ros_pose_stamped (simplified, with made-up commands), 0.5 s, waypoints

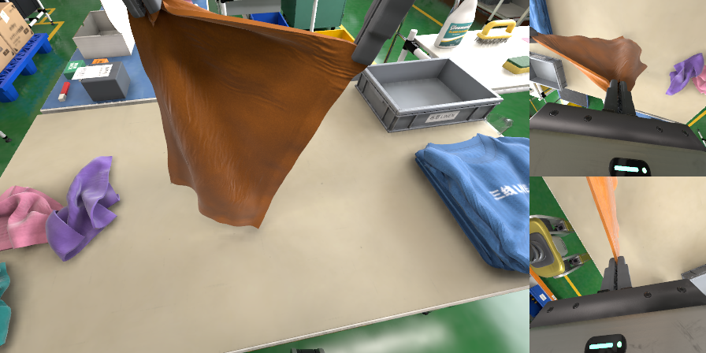R 363 -100 403, 2 25 -97, 100 -7 0, 2. L 362 106 446, 15 -21 -97, -10 97 -22, 4. Base. Head 0 53. Camera 114 0 518, 60 0 -80, 0 -100 0
right_pose: {position: {x: 0.3626, y: -0.1003, z: 0.4031}, orientation: {x: -0.726, y: -0.676, z: -0.093, w: 0.083}}
right_gripper: {position: 0.0025}
left_pose: {position: {x: 0.3621, y: 0.1060, z: 0.4465}, orientation: {x: -0.060, y: 0.990, z: -0.108, w: 0.070}}
left_gripper: {position: 0.0038}
base: {forward: 0.0000, left: 0.0000, turn_left: 0.000}
head: {pan: 0.001, tilt: 0.922}

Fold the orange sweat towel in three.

right_pose: {position: {x: 0.3349, y: -0.1027, z: 0.4145}, orientation: {x: -0.708, y: -0.703, z: -0.040, w: 0.044}}
right_gripper: {position: 0.0001}
left_pose: {position: {x: 0.3360, y: 0.1048, z: 0.4215}, orientation: {x: 0.108, y: 0.992, z: -0.045, w: 0.041}}
left_gripper: {position: 0.0000}
base: {forward: 0.0002, left: 0.0000, turn_left: -0.001}
